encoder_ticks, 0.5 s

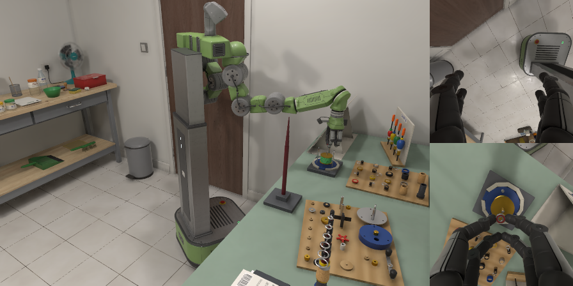R joints 44 14 72 22 53 -140 -53, 449 -551 140, -1 1 -100, 46 89 0, 12, tips 18 -15 147, 18 13 147, -18 6 146, -18 -6 146. L joints 99 -55 89 81 115 154 106, 37 472 102, 0 0 -100, 0 -100 0, 126, tips 18 74 147, 18 -74 147, -18 -74 147, -18 74 147. Torso joints 686. Base. Camera -668 -1646 820, 36 84 -41, 91 -41 -3
2546,2206,2866,2301,2656,460,1448,12,18,-15,147,18,13,147,-18,6,146,-18,-6,146,3176,1424,3063,2966,3354,3800,3250,126,18,74,147,18,-74,147,-18,-74,147,-18,74,147,686,0,0,2048

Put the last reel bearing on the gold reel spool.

2541,2201,2817,2335,2617,520,1425,0,18,-7,144,18,2,143,-18,-2,142,-18,2,142,3175,1424,3062,2967,3354,3799,3251,126,18,74,147,18,-74,147,-18,-74,147,-18,74,147,686,0,0,2048
